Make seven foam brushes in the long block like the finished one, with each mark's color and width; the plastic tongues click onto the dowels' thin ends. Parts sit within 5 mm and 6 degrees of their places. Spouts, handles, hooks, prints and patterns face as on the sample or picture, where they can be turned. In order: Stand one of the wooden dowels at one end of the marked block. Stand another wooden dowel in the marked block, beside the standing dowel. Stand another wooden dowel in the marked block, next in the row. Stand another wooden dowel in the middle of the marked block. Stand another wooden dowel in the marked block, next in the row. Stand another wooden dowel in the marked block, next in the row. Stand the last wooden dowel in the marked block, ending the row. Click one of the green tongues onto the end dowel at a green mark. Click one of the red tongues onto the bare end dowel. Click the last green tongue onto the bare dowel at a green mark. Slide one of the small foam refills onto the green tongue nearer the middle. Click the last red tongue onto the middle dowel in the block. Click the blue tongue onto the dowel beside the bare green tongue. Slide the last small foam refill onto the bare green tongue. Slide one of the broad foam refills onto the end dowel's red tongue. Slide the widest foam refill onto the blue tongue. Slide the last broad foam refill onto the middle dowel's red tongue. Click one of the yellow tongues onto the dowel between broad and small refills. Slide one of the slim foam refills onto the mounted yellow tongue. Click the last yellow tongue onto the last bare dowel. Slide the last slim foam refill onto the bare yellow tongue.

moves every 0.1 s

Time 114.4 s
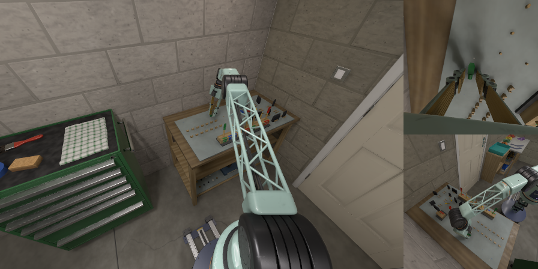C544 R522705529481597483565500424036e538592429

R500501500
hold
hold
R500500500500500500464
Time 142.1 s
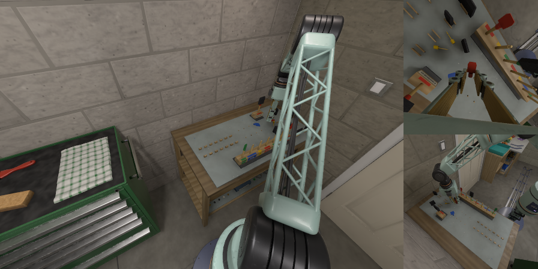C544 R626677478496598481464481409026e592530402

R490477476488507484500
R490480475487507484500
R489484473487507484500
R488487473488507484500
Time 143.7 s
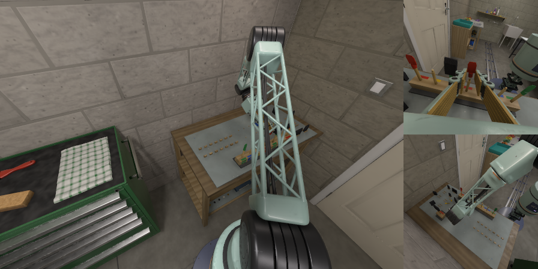C544 R607668433545546423415494447026e558544417

R500511498492505489500
R500508499494503492500
hold
hold
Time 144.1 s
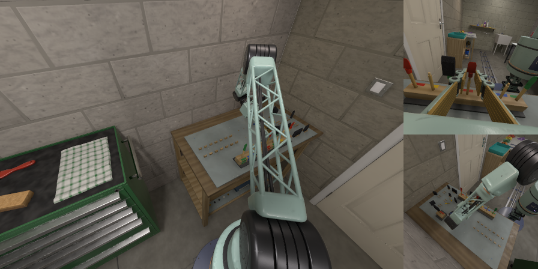C544 R607672432545534417412500452026e558557421

hold
hold
hold
R500503500
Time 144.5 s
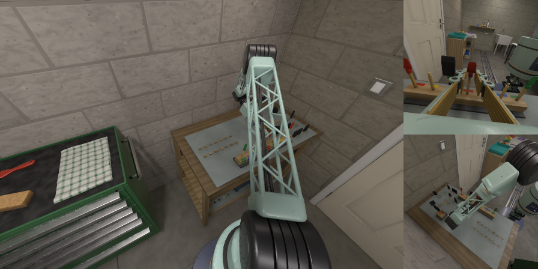C544 R607672432545534418412500452026e558557422

R500506501
R500508501
R500507500
hold
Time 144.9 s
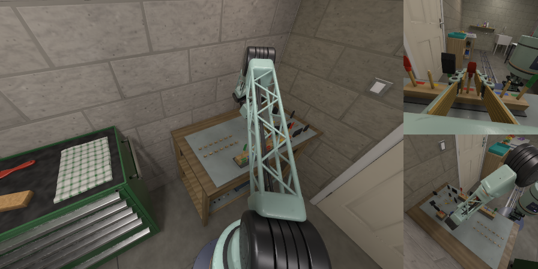C544 R607674433545534417412500452026e558559422

R500503500
hold
hold
R500500500
R500498500
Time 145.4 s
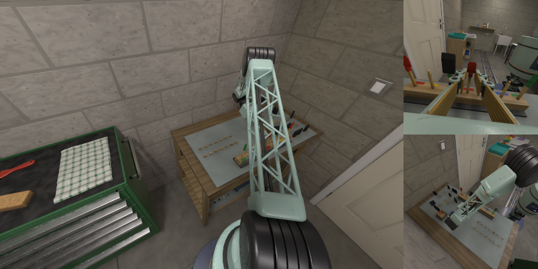C544 R606674433545534417412500452026e558560422

R500499500
R500501501
R500503501
R499503501
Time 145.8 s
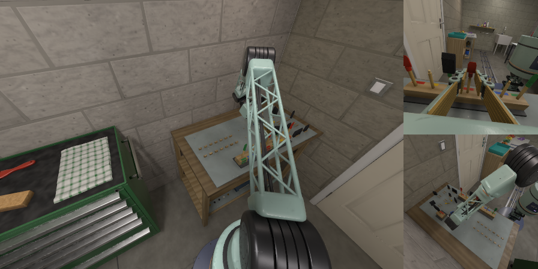C544 R606674433545534417412500452026e558559422

hold
R500503500
hold
hold
hold
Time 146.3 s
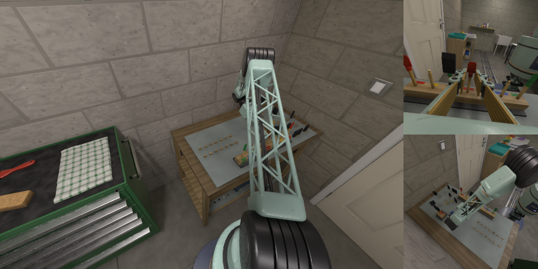C544 R606674433545533417412500452026e558560423

R500500499
R501498499
R501498498
R502500497
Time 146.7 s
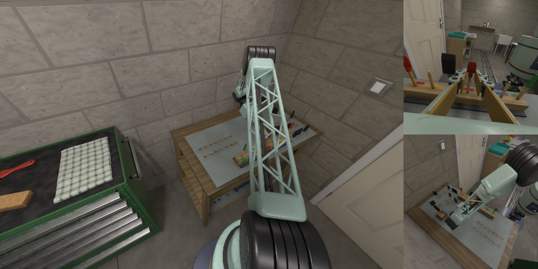C544 R607673433545534418412500452026e558558422

R501503498
R501504499
R500503500
hold
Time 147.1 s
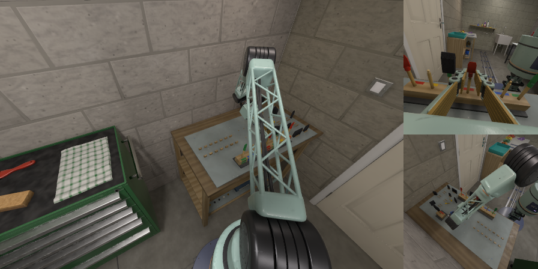C544 R607675432545534418412500452026e558559422

hold
R500502500
R500505500
R500508500
R500508500
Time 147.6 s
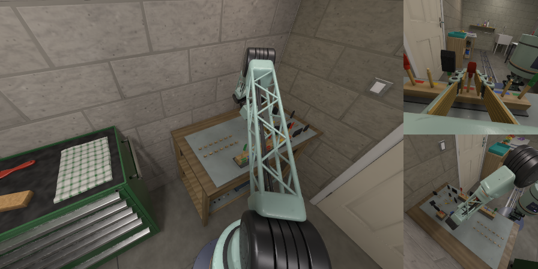C544 R607677432545534417412500452026e558561423

R500507500
R500507500
R500504500
R500501500501500501500
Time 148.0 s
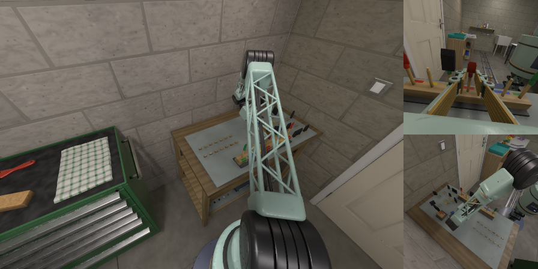C544 R607677432545533417412500452026e558563423

R501497499
R501495499
R500495500
hold
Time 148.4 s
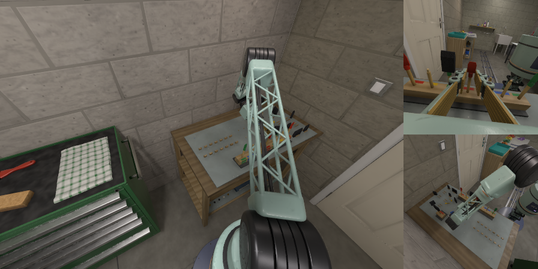C544 R607675432545534418412500452026e558560422

R500500500
hold
R500500500500500500529
R500502500
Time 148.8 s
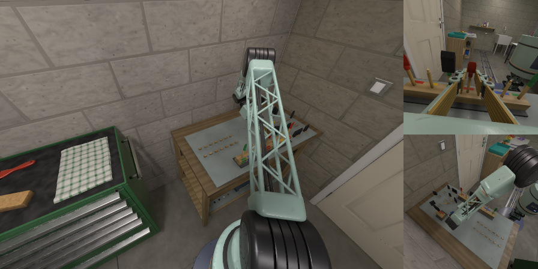C544 R607675432545534417412500452026e558560422

R500504500
R500504500
hold
hold
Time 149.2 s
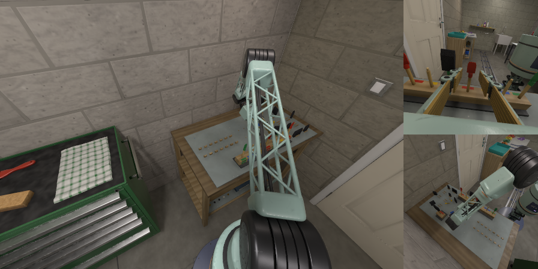C544 R607677432545534417412500452055e558561423

hold
R499498502
R498495504
R497492507501499502500
